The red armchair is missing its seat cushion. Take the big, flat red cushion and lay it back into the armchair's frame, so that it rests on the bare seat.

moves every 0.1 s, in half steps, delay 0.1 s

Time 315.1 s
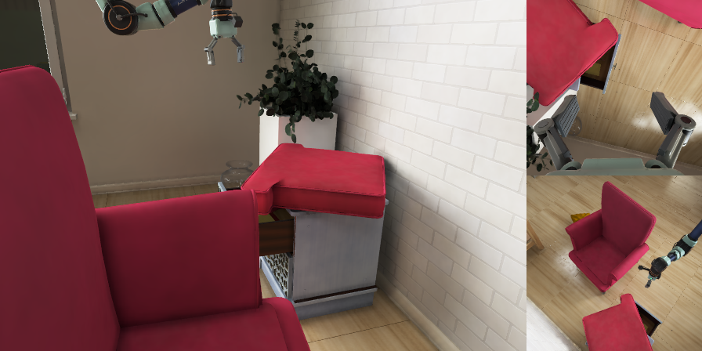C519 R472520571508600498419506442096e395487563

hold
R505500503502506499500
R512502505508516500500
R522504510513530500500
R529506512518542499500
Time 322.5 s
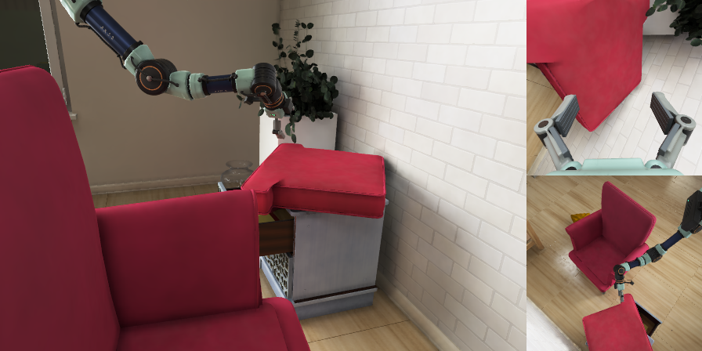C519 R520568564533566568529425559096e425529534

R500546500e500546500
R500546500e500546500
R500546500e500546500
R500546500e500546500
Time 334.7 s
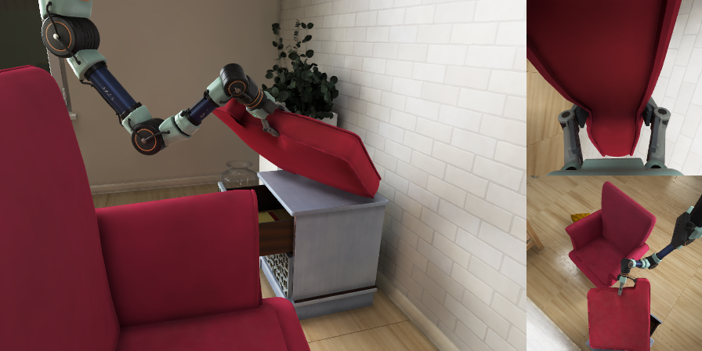C519 R515563552559561553546421540065e420569533

R525446507490502509500
R529434508489504512500
R534424511487504514500
R537420514484504515500
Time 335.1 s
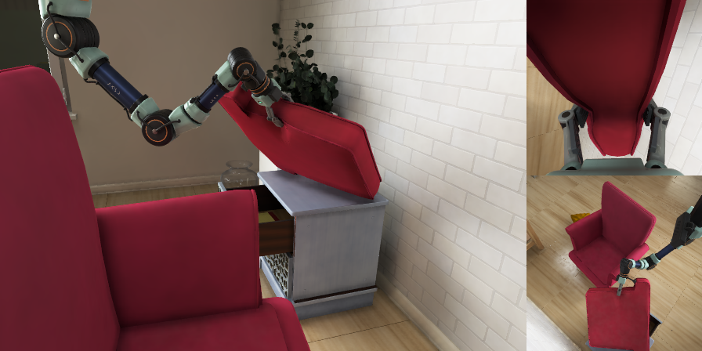C519 R520552554554570547553428545065e432558534

R542416515481506514500
R544416516481506514500
R544418516483506513500
R546418516483506511500
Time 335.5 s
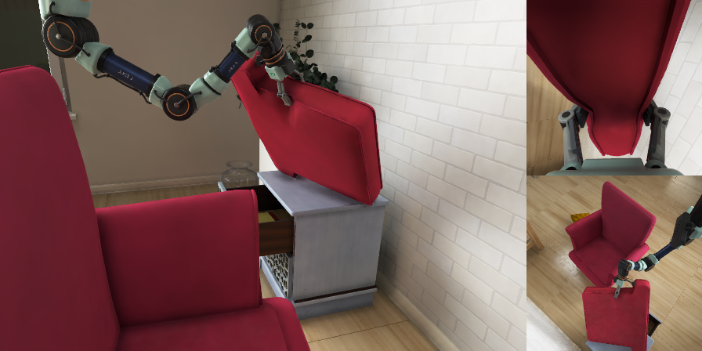C519 R529537557546582535562442553065e446536540

R544420514480506510500
R539420513481504508500
R529420506485504506500
R522418496487504504500
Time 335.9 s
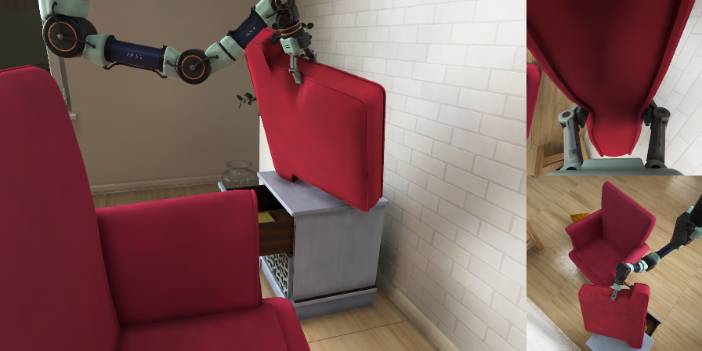C519 R537522560538590521569457558065e453510546

R514422490492502500500
R505428488498500499500
R501440489
R502454491
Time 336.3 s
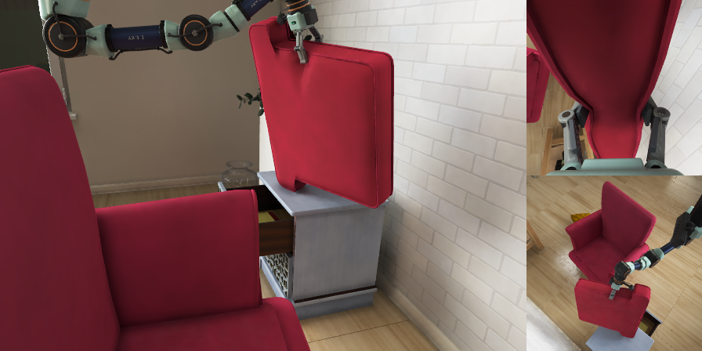C519 R538508558535593514571464560065e453493547

R501474496
hold
R502494499
hold
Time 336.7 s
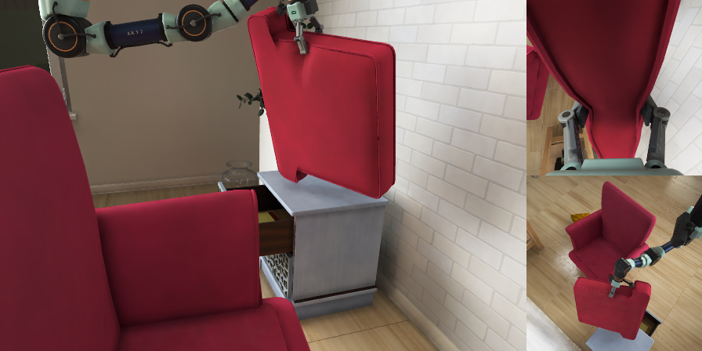C519 R538504557535593515571464560065e453490546

R504490499505502496500
hold
R504492501505500494500
R502494501505500494500
